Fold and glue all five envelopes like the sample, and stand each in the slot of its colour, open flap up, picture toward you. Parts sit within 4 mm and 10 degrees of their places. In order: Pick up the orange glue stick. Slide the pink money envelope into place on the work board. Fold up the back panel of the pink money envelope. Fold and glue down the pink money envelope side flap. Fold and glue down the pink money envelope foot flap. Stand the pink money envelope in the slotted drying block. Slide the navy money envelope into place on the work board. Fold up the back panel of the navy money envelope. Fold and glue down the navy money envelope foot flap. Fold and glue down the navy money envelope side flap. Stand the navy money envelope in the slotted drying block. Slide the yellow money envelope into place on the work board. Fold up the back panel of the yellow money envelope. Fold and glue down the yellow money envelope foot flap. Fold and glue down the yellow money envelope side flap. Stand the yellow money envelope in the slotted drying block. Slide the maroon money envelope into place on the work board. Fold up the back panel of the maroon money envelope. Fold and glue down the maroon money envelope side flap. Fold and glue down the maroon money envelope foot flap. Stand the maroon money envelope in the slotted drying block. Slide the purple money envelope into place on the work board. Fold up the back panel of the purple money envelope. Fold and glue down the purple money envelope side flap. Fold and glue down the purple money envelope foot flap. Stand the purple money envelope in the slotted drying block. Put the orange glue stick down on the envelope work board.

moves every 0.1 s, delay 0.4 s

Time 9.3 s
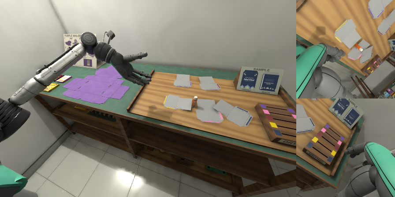C542 R632560271500600500530500595096t515488623i524605624m506606625r490540572l478537566e611574195 L494547350595500470492403476096t515512623i521394624m504394625r487393622l472396602e397548293 E518529

R494503512501499503500r500500498l500501499e500503508
R491504517501499504500e499504513
R488505522502499505500e499504515
R484506528503498507500r500501499e499504517
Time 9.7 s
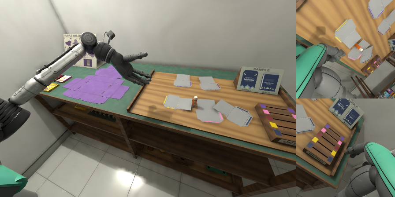C542 R631560271500600500530500595096t515488623i524605624m506606625r490540569l479538561e611574195 L494547350595500470492403476096t515512623i521394624m504394625r487393622l472396602e397548293 E518529

R480507532502497508500e499504521
R476505536502497508500e499502525
R471504540502497508500e499501527
R466503542502497508500
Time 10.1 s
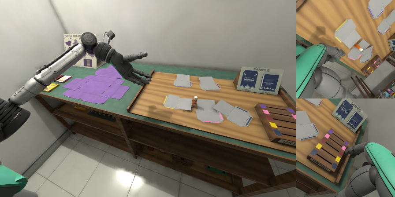C542 R628561278494600502529500596096t515488623i524605624m506606625r490540567l479539560e611575199 L494547351595500470492403475096t515512623i521394624m504394625r487393622l472396602e397548293 E518529

R462501544502496507500
R458500545501496507500e497495534
R453499545500496506500e497491535
R450498543500496504500e496488535
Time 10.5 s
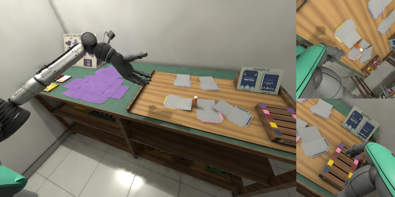C542 R617564293482598504525501597096t515488623i524605624m506606625r490540566l479539560e611576210 L494547350595500470492403476096t515512623i521394624m504394625r487393622l472396602e397548293 E518529

R448497541500496502500e495486535
R448497538500496501500e495483534
R449497535499497500500e495480533
R451498531499498498500e494477531
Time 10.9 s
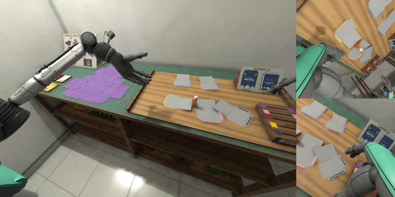C542 R599564312473596502519503598096t515488623i524605624m506606625r490540566l479539560e610573224 L494547350595500470492403476096t515512623i521394624m504394625r487393622l472396602e397548293 E518529

R455499527499498496500e494475528
R459500523499499494500e493473525
R465502520500500493500e493473523
R471502518501501493500e494473519
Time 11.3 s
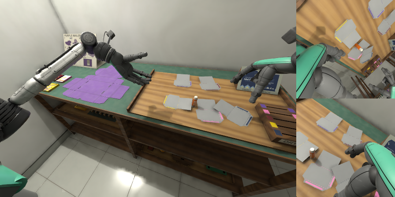C542 R578563329471596499513505599096t515488623i524605624m506606625r490540566l479539560e608565239 L494547350595500470492403476096t515512623i521394624m504394625r487393622l472396602e397548293 E518529

R478504516500502493500e494474517
R484503514501503492500e494474514
R488503512501503492500e494477511
R493501511502503493500e494479509
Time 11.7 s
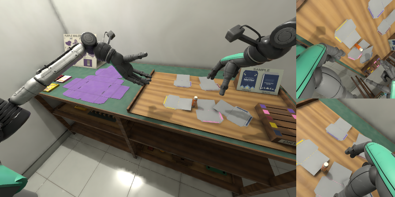C542 R561563339479598497512506599096t515488623i524605624m506606625r490540566l479539560e605554251 L494547351595500470492403476096t515512623i521394624m504394625r487393622l472396602e397548293 E518529

R496501509502503494500e495482507
R499501507501502495500e496484506
R500501505501502496500e497488504
R500500504501501497500e498491502
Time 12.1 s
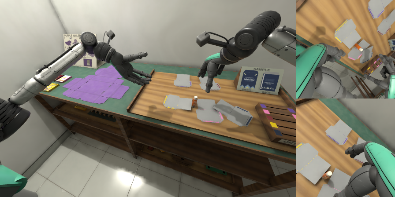C542 R553565346491600497516504599096t515488623i524605624m506606625r490540566l479539560e602543257 L494547350595500470492403476096t515512623i521394624m504394625r487393622l472396602e397548293 E518529

R500499502501501498500
hold
hold
hold
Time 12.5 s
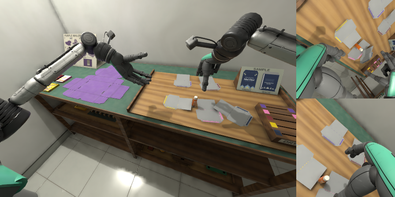C542 R552565349498600499520501598096t515488623i524605624m506606625r490540566l479539560e600537259 L494547350595500470492403476096t515512623i521394624m504394625r487393622l472396602e397548293 E518529

R500508500t500505501i500491501m500494500
R499515501500499500500t500511501i500486501m500489500
R499518500t500511501i500486500m500488500
R499517500t500513500i500489500m500488500
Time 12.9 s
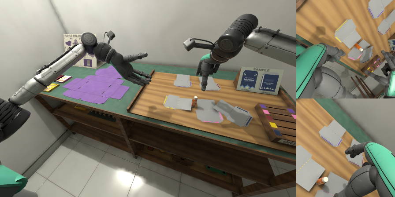C542 R552565350500600500521500598096t515488623i524605624m506606625r490540566l479539560e599536260 L494548351595500470492403476096t515512623i521394624m504394625r487393622l472396602e397548293 E518529

R499517500t500512500i500488500m500488500
R499517500t500513500i500487500m500488500
R500517499t500513500i500489500m500488500
R500517499t500510500i500495500m500490500
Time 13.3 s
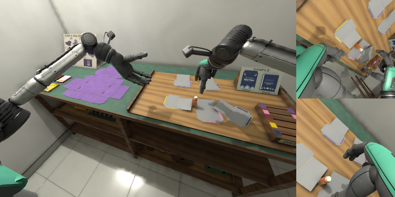C542 R552571350500600500520500598080t515499624i524591625m506595625r490540566l479539560e600538260 L494548351595500470492403476096t515512623i521394624m504394625r487393622l472396602e397548293 E518529

R500517499t500503500i500498500m500495500
R500516500t500502500m501497500e501504499
R500515500t500502500i500497500l500500499
R500515500t500509499i499494499m500495499r500500498l500500498
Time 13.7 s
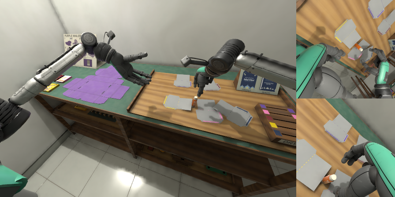C542 R552579350500600500520500598050t515514624i524576625m506580625r490540566l479539560e600542259 L494548351595500470492403476096t515512623i521394624m504394625r487393622l472396602e397548293 E518529

R500516499t500501500i500499500m500499500r500500499l501500500
R500515499i500502500r500500501l500500501
R500513499r500500501l500500501
R500510500
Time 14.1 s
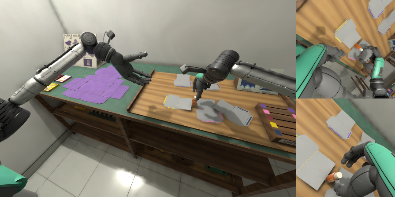C542 R552586350500600500520500598043t515518624i524574625m507576625r490540566l479539559e600544259 L494547350595500470492403476096t515512623i521394624m504394625r487393622l472396602e397548293 E518529

R500506500
hold
hold
hold
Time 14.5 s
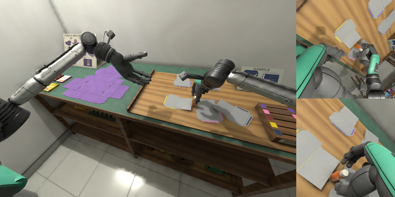C542 R552592350500600500520500598042t515518624i524575625m506575625r490540566l479539560e600547258 L494547350595500470492403476096t515512623i521394624m504394625r487393622l472396602e397548293 E518529

hold
Rt500506500i500496500m500495500
hold
Ri500495500m500495500
Rt500505500i500496500m500495500
Rt500504500i500496500m500495500
Rt500504500i500496500m500495500
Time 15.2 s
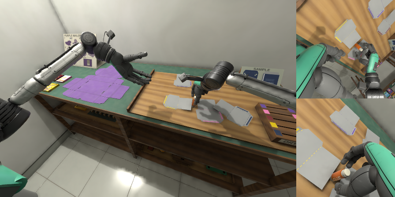C542 R552593350500600500520500598038t515520624i524573625m506573625r490540566l479539560e600547258 L494547350595500470492403476096t515512623i521394624m504394625r487393622l472396602e397548293 E518529

Rt500504500i500496500m500495500
Rt500504500i500496500m500495500
Rt500504500i500496500m500495500
Rt500504500i500495500m500495500
